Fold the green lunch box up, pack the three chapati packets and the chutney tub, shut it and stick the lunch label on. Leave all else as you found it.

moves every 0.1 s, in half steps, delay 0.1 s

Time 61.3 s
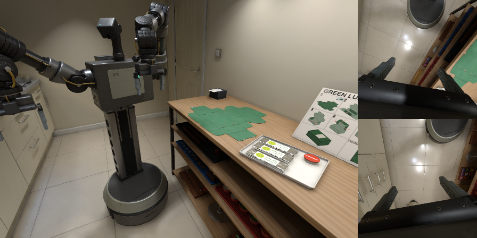C525 R364572380500600500578500562110e319488419 L467553441500600500578500562110e476468511

R504500500 B500500490
B501500496
B506500500
B515500501
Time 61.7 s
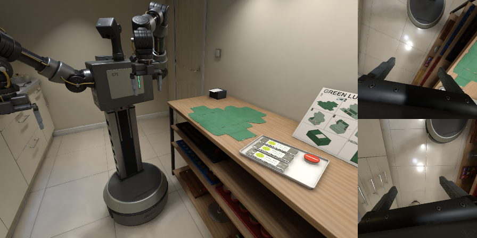C525 R361572381500600500580500560110e315488422 L465553439500600500580500560110e475468508

B525500501
B535500500
B544500500
B552500500
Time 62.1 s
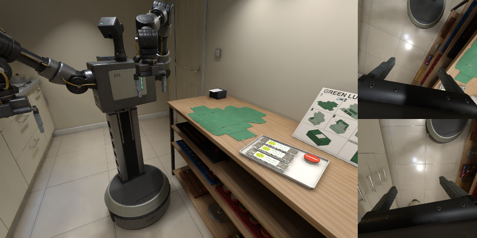C525 R370572370500600500580500560110e324488410 L474553428500600500580500560110e484467497

B557500500
B562500499
B567500499
B569500500
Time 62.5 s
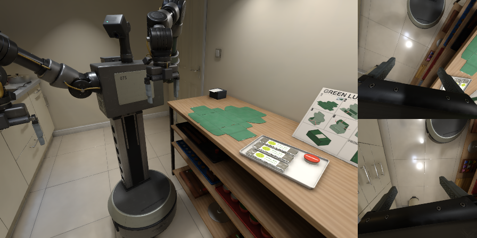C525 R383572352500600500580500560110e335488395 L487553410500600500580500560110e496468482

B572500500
B572500499
L502500500 B569500499
B566500500
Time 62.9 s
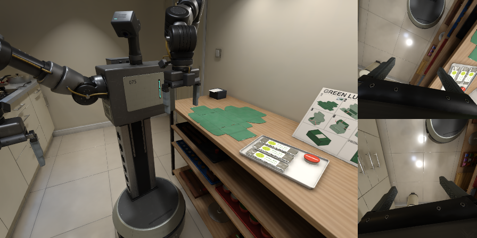C525 R401572327500600500580500560110e353488371 L505553385500600500580500560110e513468458

B561500500
B556500499
B548500499
B541500500
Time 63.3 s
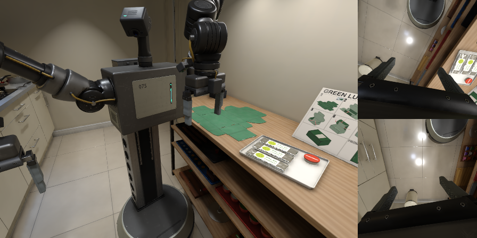C525 R416572307500600500580500560110e368488350 L520553365500600500580500560110e529468437

B533500500
B523500500
B512500500
B504500502
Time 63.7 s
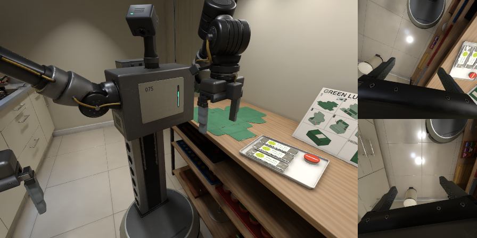C525 R424572297500600501580500560110e378488338 L528553355500600500580500560110e538468424

B500500506
B499500514
B499500522
L506502500 B500500530
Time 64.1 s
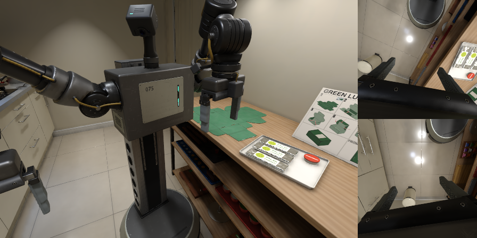C525 R427572297500600500579500562110e379488337 L530553357500600500579500562110e539467426

R506500500 B500500537
B500500544
B500500551
B500500556
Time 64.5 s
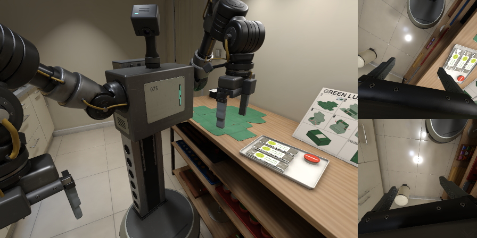C525 R446572293500600500571500570110e392488328 L541553365500600500571500570110e541467434

R502500500 B500500563
B500500568
L502500502 B500500572
R502498502 B500500576
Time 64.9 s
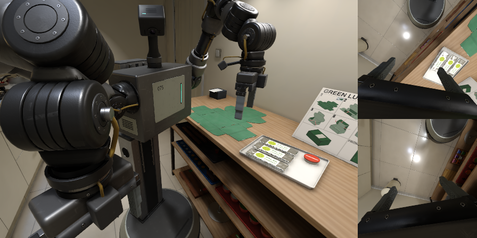C525 R476572292500600500557500583110e415488317 L555553381500600500556500583110e543467448

B500500580
B500500582
L502500502 B500500584
B500500585
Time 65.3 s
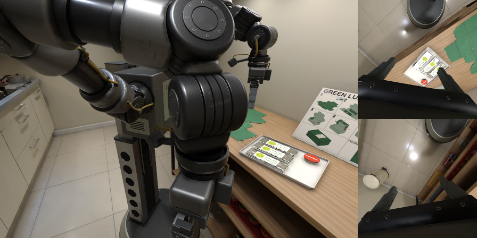C525 R513572300500600500535500594110e448488310 L569553405500600500535500594110e541467466

B500500586
B500500586
B500500585
B500500584
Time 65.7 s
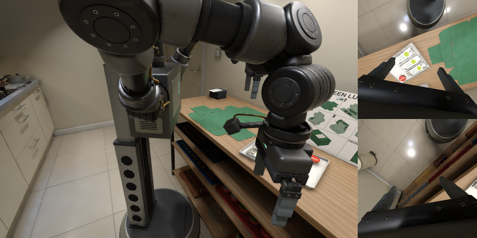C525 R553572319500600500508500600110e492488312 L578553436500600500508500600110e533467489

B500500581
B500500578
B500500574
B500500570
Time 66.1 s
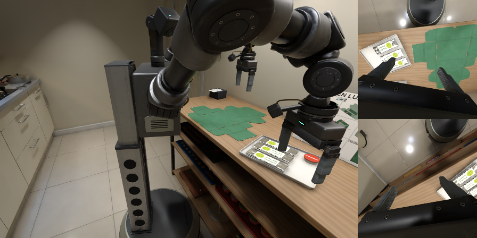C525 R578572340500600500487500599110e516488319 L578553460500600500487500599110e525467501

B500500564
B500500560
R498500498 L498500498 B500500554
B500500547
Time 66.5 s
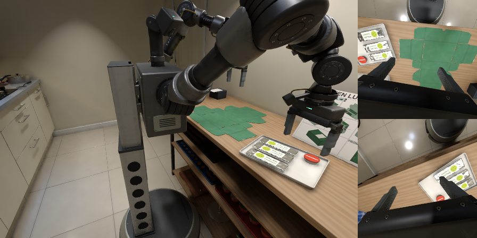C525 R598572366500600500467500594110e545488334 L574553483500600500467500594110e511467513

B500500539
L500498498 B500500532
B500500524
R500500498 B500500517
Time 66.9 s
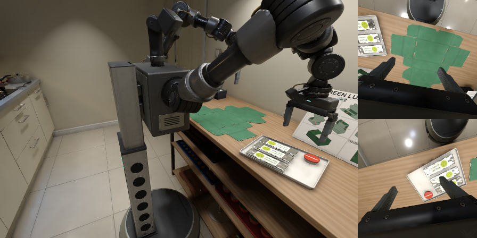C525 R605572378500600500459500591110e554488341 L570553493500600500459500591110e506467517

R498500496 L500500498 B500500509
hold
hold
hold
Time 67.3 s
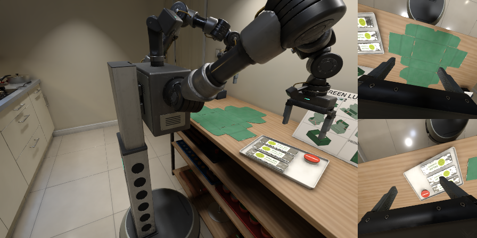C525 R606572381500600500456500590110e558488344 L569553495500600500457500590110e504467518

hold
hold
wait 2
R498500496502498500500
R497502490504498500500
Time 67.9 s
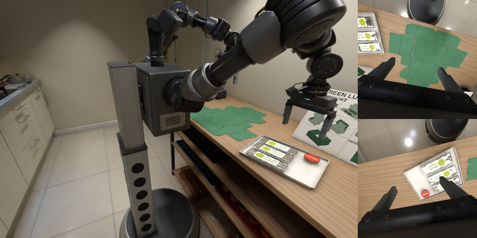C525 R606572381500600500457500590110e558488344 L569553495500600500457500590110e504467518

R495502486506496500500
R493504483508494499500
R490506481510492499500e479516467
R488508479512490499500e475520464
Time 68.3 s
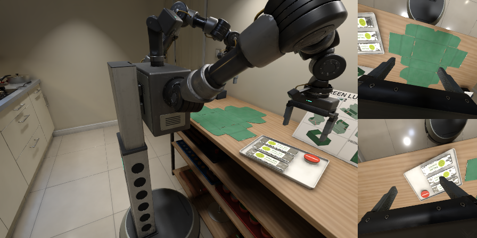C525 R605573378500600505453496588110e555491338 L569553495500600500457500590110e504467518

R486512477514488499500e473528458
R484516479518486499500e472538452
R485520483520484498500
R485526487522480498500
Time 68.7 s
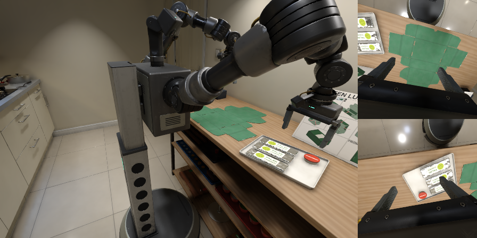C525 R603575375500599513447489584110e550496331 L569553495500600500457500590110e504468518

R484530495524476496500
R482534505526472494500
R481538516527468492500
R482540527529464492500
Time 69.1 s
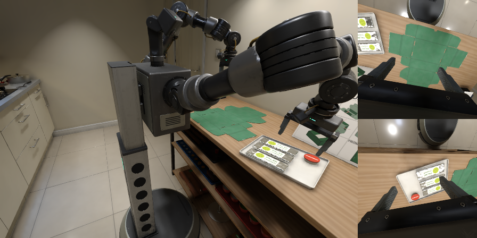C525 R600580373499596529435477572110e546508321 L569553495500600500457500590110e504467518

R485540539531460490500e502588470
R486540553533456487500e510594477
R487538569533452485500e523596486
R488532579533448481500e532592498
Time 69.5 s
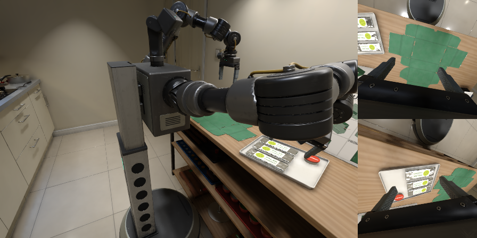C525 R597588380495587548417470546110e545525315 L569553495500600500457500590110e504468518

R489524593534444477500e543592507
R488516601534442475500e550582518
R488512609532440473500e560576529
R489510613530440472500e572566543
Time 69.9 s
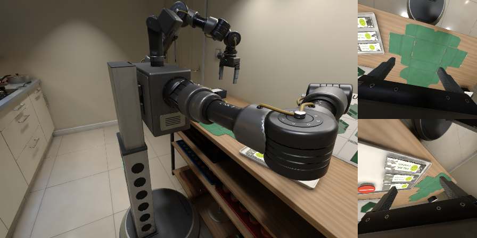C525 R595594398486576564403477506110e553542316 L569553495500600500457500590110e504467518

R493506619528440468500e581552556
R493504619523440466500e588542569
R491500617517438463500e589524581
R486498609513440461500e589506585
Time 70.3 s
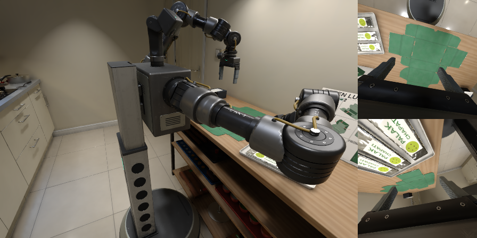C525 R593595420473568569407500463110e569554327 L569553495500600500457500590110e504467518

R484494598509440461500e579482586
R481492588507440461500e573470589
R482492578503442460500e565452587
R483492568499444460500e557444588
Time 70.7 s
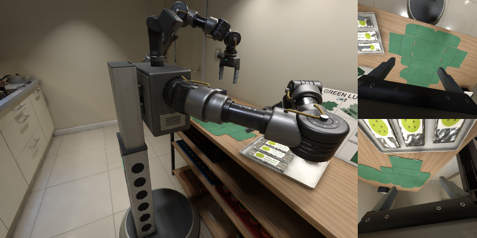C525 R590595440464571560434525430110e585552344 L569553495500600500457500590110e504467518

R488490555495446460500e547436589
R493488545493448460500e537426585
R499488536493450460500e526420576
R502488526491454463500e516418571
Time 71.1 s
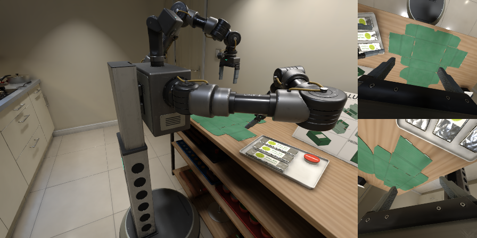C525 R588593452465582545473537411110e595540361 L569553495500600500457500590110e504468518

R507486517489458465500e507418568
R511486511487462467500e501422562
R515484507486466469500e496426556
R516484503486470473500e492432549
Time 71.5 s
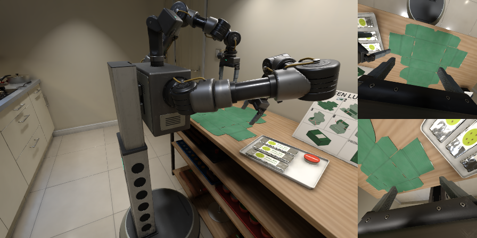C525 R589590456475592529509532406110e597524374 L569553495500600500457500590110e504468518

R518484499488474475500e487436541
R518484497488478477500e487444533
R516484495490480481500e486454529
R514486495491484485500e488462525
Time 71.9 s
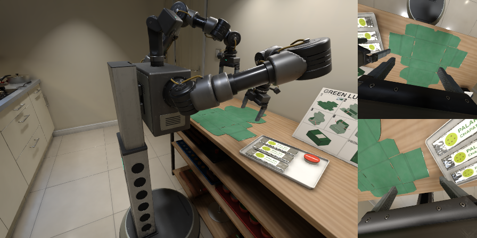C525 R592588456487598517531521407110e595512383 L569553495500600500457500590110e504467518

R512490497493488489500e489470519
R508492497495494492500
R504496498498496496500
hold
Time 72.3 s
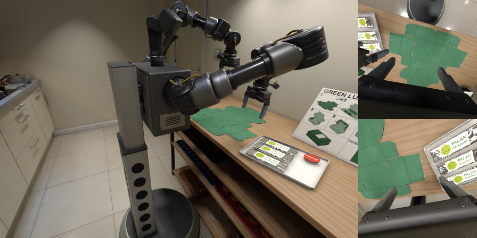C525 R595585455494599512541513410110e593506386 L569553495500600500457500590110e504467518

hold
hold
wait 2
R511508539500502500460 L498514526500472502460
R522516579500502500460 L498528552498442502460
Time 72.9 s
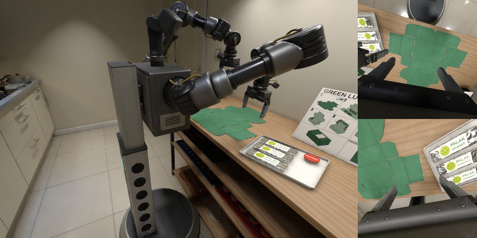C525 R595585455495599511542513410110e592505386 L569553495500600500457500590110e504467518

R530520606498500500460 L499538570496424504460
R531522610498500498460 L500538576496422504460e522528577
R530528604500500498460 L498536572498424504460e522530577
R527536594502500498461 L497536566498424504469e516530573
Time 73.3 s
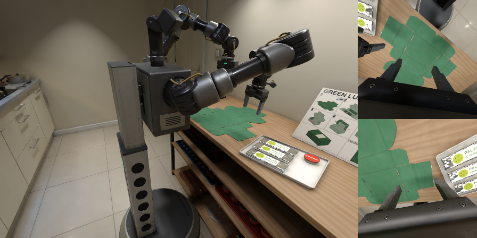C525 R600589472494599510541512410079e594507404 L569559506498600498422500563070e507471529

R524556578 L497536564498424504500e511528567
R519574561 L499538566498424504500e512536573
R513578535 L499536570498422504500e512542577
R505564516 L499536570498422504500e510542573
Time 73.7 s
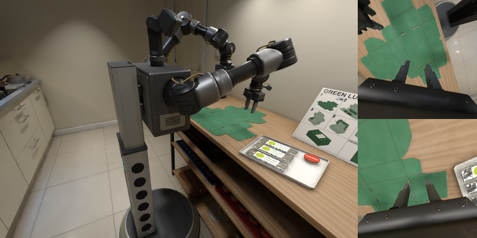C525 R605599488495599511541512410040e594514422 L569566519497600495401498516039e510477544

R500536502 L499536568498424504500e503540566
L497534564500426504500
L497534566498424504500
R500498500 L499536568498424504500
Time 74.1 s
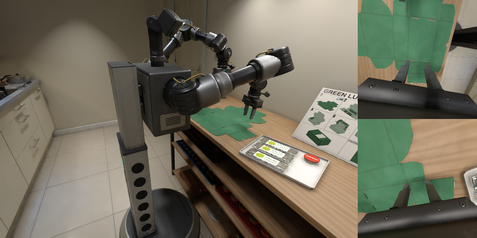C525 R605607490495599511541512410040e596520424 L569574533497600492407494465039e511485558

L499538570498424504500
L501538568498424504500
L501536568498422504500
L499536566498424504500
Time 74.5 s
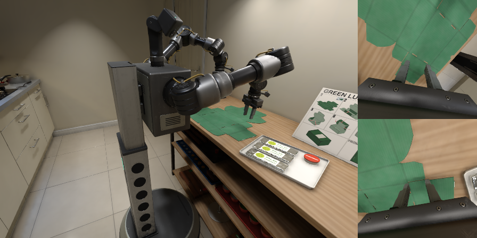C525 R605607490495599511541512410040e596520424 L569582548499599489442490419039e509495572

L499538566498424504500
L501542564498424504500
L501550558498424504500
L502558550500424504500e497546534
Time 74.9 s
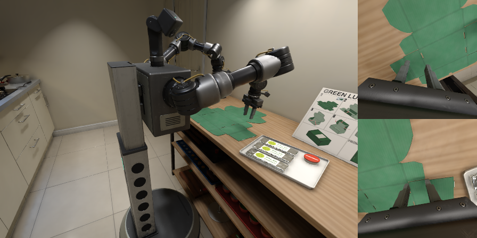C525 R605607490495599511541512410040e596520424 L569588559502599488484488402039e507501578

L501566536500426504500e500548530
L500570524498432504500
L499560512498454502500
L500546504
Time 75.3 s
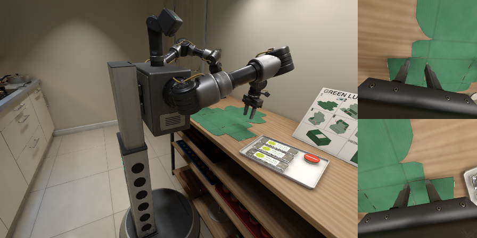C525 R605607490495599511541512410040e596520424 L569601567504599489534488407039e507511585

L500524500
hold
L500500498
hold
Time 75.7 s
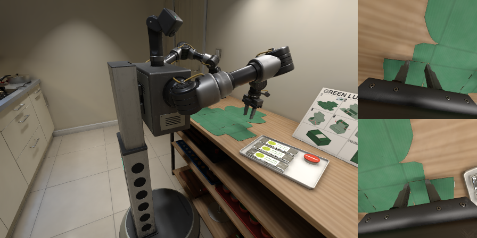C525 R605607490495599511541512410040e596520424 L569607568505599489542488410039e508516586

L500500500
R500512500 L500512500
R500532498 L500530498
R502550498 L502548496
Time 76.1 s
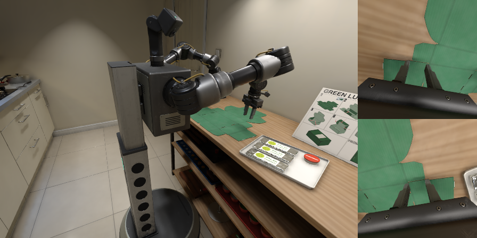C525 R605608490495599511541512410040e596520424 L569608568505599489541488410039e508516587

R502556498 L504556496
R502556498 L502558496
R502556498 L500556496
R500548498 L500546496
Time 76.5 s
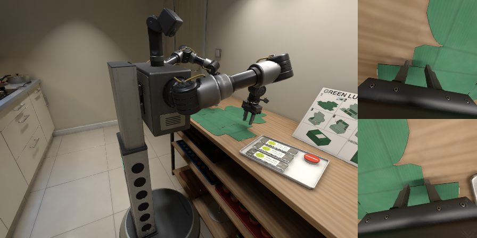C525 R606618489495599511541512410040e597527425 L570618567505599489542488410039e510523587

R500534498 L500534498
R500520498e500508504 L500520500
L500516500
hold
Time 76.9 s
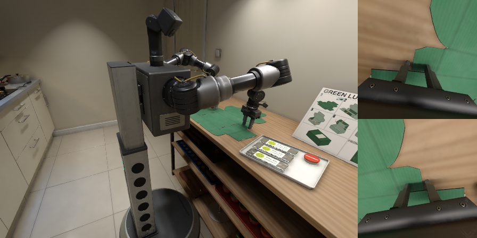C525 R606624489496599511541512410039e598531426 L570624567506599490541488410039e512527587

hold
R500510502 L504510494
R498506506 L509506489
R497504512 L511504483
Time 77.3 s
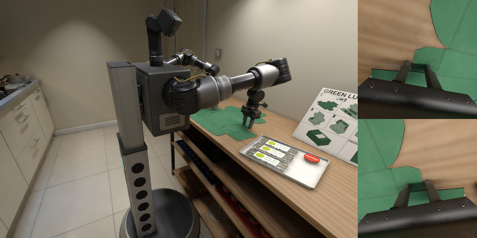C525 R606624489496599511541511410040e598530426 L570624567505599490541489410040e512527587

R493504517 L512504479
R493502517 L509502483
R497500510 L505500492
R497492508504500502500 L505492492
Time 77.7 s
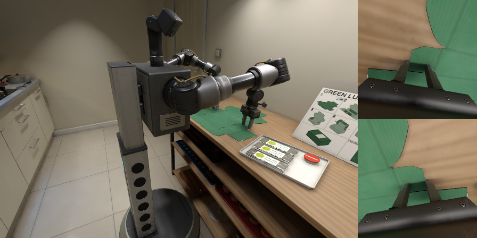C525 R605624490496599510541510409042e597530428 L571624565504599490542489410042e514527585

R497482510508500503500 L505482492492500497500e490486505
R493468513512500505500 L505468490488500495500
R489458517517500507500 L505458486483500493500
R486448525523500510500 L510448475479502490500
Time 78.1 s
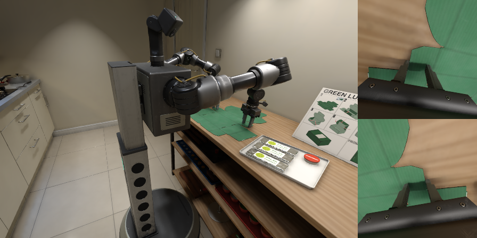C525 R605621491495599512541513410043e597529426 L571621565505599487542486410042e512524586

R483442535527500514500 L515442463473502486500
R476442552533498515506 L524442448467502485507
R469450565535498515500 L529452436465502485500
R464474577527498512500 L534474423473502488500
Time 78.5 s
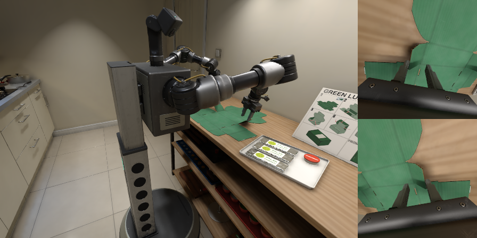C525 R603610495488596526539529413042e599526418 L573610560513596474540471413042e506522590

R464498581515500509510 L536498421483500493500
R464526579 L536526423
R469548569 L531548435
R478556554e490534551 L526556450
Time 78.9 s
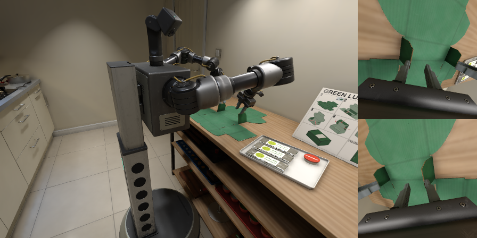C525 R596606509483591537538541417040e598529423 L580606545518591463538459417040e509525589

R485552537502500500489e493528535 L517552463
R489544519 L506544475
R493538509 L503536488
R498524504 L502524498
